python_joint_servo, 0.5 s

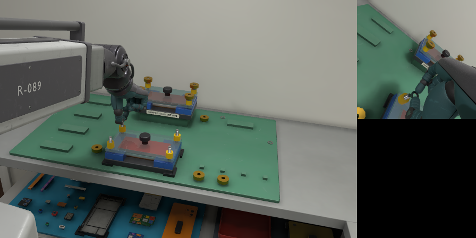R joints 16 76 52 -4 -40 6, 654 -171 86, 0 -1 -100, 94 -34 0, 0, tips 18 36 104, 19 58 104, 7 32 73, -8 29 67, -17 31 59. Torso joints 710. Base. Camera -166 -246 536, 88 -7 -47, -5 -100 5
arm.servo_j([0.286, 1.334, 0.052, -0.069, -0.690, 0.103])
arm.gripper.move(0.000)
arm.move_thumb(0.018, 0.036, 0.104)
arm.move_index(0.019, 0.058, 0.104)
arm.move_middle(0.007, 0.032, 0.073)
arm.move_ring(-0.008, 0.029, 0.067)
arm.move_little(-0.017, 0.031, 0.059)
torso.move(0.710)
base.move(0.000, 0.000, 0.000)

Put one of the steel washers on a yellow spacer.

arm.servo_j([0.273, 1.324, 0.053, -0.083, -0.680, 0.123])
arm.move_thumb(0.018, 0.039, 0.102)
arm.move_index(0.020, 0.053, 0.102)
arm.move_ring(-0.008, 0.029, 0.065)
arm.move_little(-0.017, 0.031, 0.060)
